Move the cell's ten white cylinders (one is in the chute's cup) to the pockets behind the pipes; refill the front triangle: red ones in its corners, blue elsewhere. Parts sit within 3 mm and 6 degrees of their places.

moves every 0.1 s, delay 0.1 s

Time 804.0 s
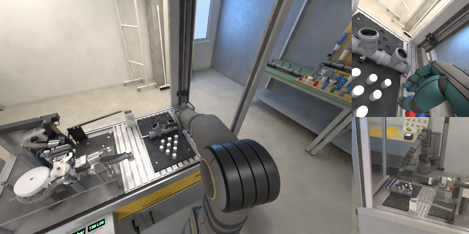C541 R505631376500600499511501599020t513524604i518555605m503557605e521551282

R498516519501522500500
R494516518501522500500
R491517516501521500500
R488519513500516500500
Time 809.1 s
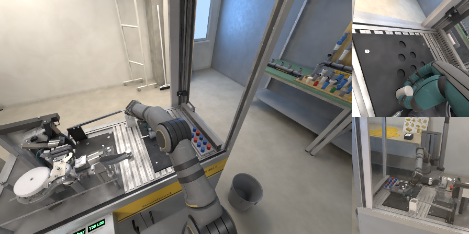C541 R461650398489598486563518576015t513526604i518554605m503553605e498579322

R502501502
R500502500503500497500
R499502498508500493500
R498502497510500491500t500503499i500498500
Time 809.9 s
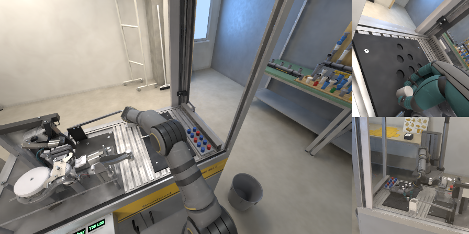C541 R461651397499600498564502577019t513524604i518555605m503554604e494578319

Rt500497500i500503500m500504500
Rt500497500i500502500
hold
R500494500t500498500i500501500m500501501
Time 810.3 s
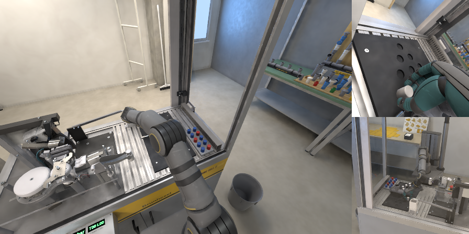C541 R461651397499600498564502577024t512521604i518557605m503558604e494578319

R500484500
R500469498
R500454494500499500500
R498445485500498500500
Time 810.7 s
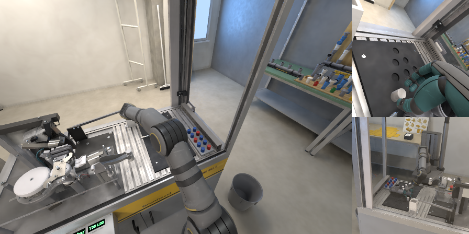C541 R461641396499600498564502577026t512520604i518558605m503558605e495574317

R496443476501498500500m500501500
R495447466501498500500
R493454458500498499500
R492463450500498499500
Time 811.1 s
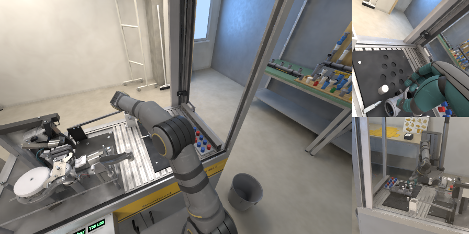C541 R458620382499600500561501579026t512520604i518558605m503559605e499564307

R491471444500498499500
R490480440500498500500
R489487438499498500500
R489494438499498500500
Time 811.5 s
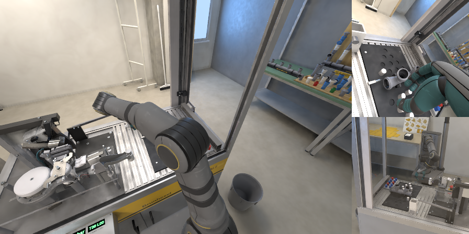C541 R454613360499600500559500581026t512520604i518558605m503559605e504556293

R490500438
R491506445500499499500
R493510458500499499500
R496510475
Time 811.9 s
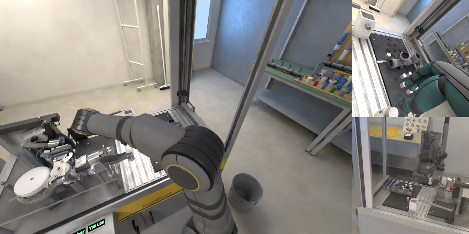C540 R451614343500600501558499582026t512520604i518558605m503559605e508553285

R498506489
hold
hold
hold
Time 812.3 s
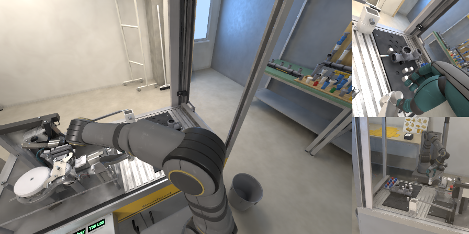C541 R451616339500600500557500582026t512520604i518558605m503559605e508553284

hold
hold
hold
R501500501
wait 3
R501507501
R501514501
R501515501
